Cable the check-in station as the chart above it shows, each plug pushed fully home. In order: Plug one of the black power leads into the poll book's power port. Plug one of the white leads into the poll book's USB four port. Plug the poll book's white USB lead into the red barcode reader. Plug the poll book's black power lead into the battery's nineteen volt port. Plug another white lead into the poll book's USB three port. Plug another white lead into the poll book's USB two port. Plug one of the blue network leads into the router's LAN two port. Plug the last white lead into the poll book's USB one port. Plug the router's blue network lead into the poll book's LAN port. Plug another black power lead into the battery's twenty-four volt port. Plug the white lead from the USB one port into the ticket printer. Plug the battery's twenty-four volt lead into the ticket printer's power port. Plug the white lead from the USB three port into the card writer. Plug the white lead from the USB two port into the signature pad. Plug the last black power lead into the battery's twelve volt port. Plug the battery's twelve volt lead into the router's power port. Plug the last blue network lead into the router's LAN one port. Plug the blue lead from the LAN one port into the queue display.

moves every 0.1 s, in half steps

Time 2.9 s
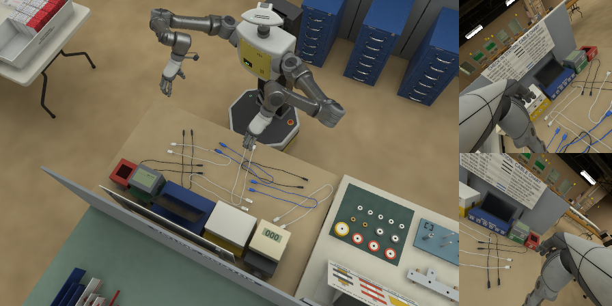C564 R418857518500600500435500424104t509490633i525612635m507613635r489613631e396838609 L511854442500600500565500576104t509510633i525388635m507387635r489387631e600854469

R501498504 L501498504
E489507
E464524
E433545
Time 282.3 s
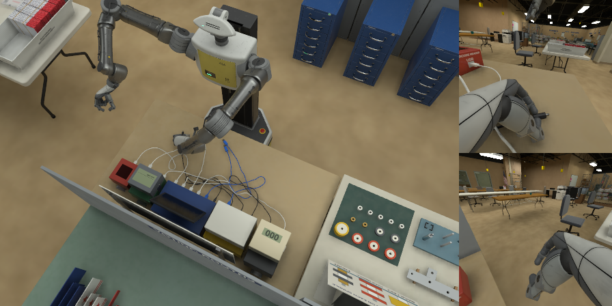C564 R315900512502585447400500496010t517532622i518570623m507547580r489543571e335826621 L410955500500577564600500499000t518462622i519437624m507453580r489457571e473843454

L506500503t501488495i502512493m500500496r500500497
L518490509500496500500t503476488i505523485r500500497
L533476516500492500500t504469483i507529479m500500497r500500497
L559468519500480500500t503473487i506524484m500500497r500500497
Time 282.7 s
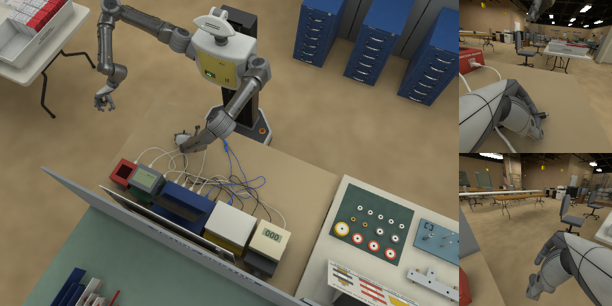C564 R315900512502585447400500496010t517532622i518570623m507547580r489543571e335826621 L413953502499577564600500502000t518460621i519440622m507453576r489456567e478842451

L579468517501468502500t502478490i504519488m500500497r500500497
L583478504501464502500t502481492i504517491m500500497r500499497
L581488492503468501500t502477489i504520488m500500497r500499497
L578494486503470501500t503473487i505524485m500500497r500499497
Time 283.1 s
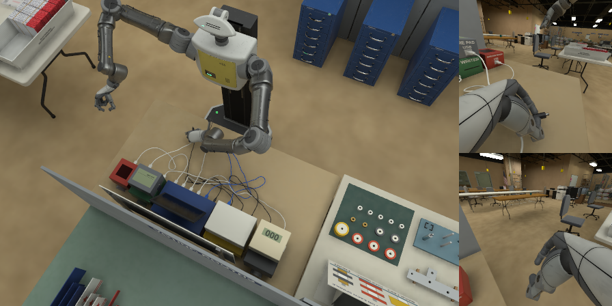C564 R316900512502585447400500496010t517532622i518570623m507547580r489543571e335826621 L429948502483577562597500526000t518460621i519439622m507453572r489456563e521861439

L576490469503462501500t502477489i504521487m500500497r500499497
L583484439500452500500t503473486i505525483m500500497
L579472414500444500500t504469483i506528480m500499498r500499499
L561458401501442502500t505466480i507531476r500499499
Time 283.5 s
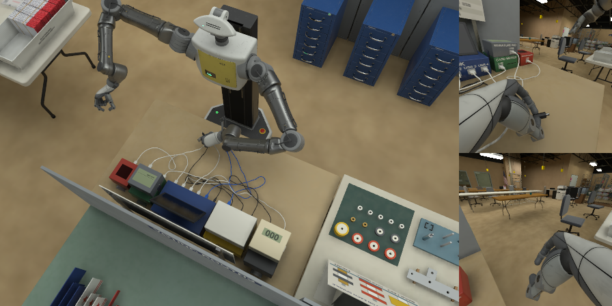C564 R315900513502585447400500496010t517532622i518570623m507547580r489543571e335826621 L445944490464577553583500556000t518460622i520440623m507452568r489454561e562879449

L544450394501442502500t505463477i508533473m500499499
L538446392500442500500t505463477e567478533
L542444395500442500500t505463477
L548444398499442503500t505463477
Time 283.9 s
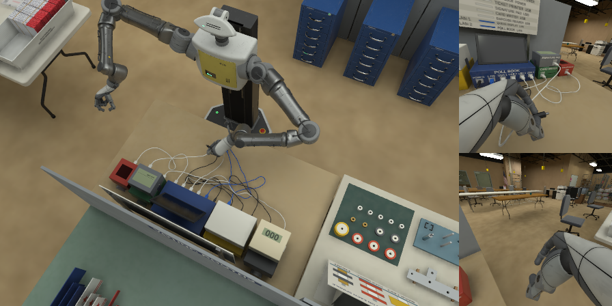C564 R315900512502585447400500496010t517532622i518570623m507547580r489543571e335827621 L454933466446577534552500585000t518459622i519438623m507451568r489454560e579875458

L557448401499442503500t505464477
L561450401501442502500t505464476i509535472
L565452403500442500500t505464476
L567456404500442500500t505464476
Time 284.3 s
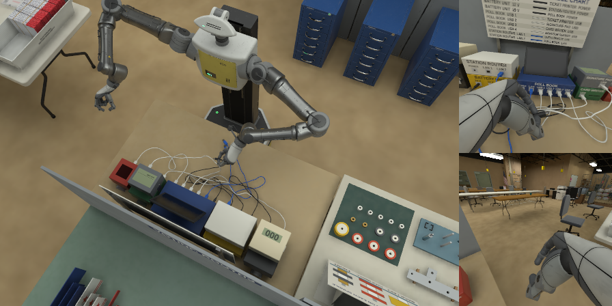C564 R316900512502585447400500496010t517532622i518570623m507547580r489543571e335827621 L467923444436577508512500599000t518458622i519438623m507451567r489454560e588868464

L571462407498442501500t505464476
L576470408498440501500t505464476e510468506
L582482410498442501500t505464476e505470504
L587492412500442500500t505464477e504482503
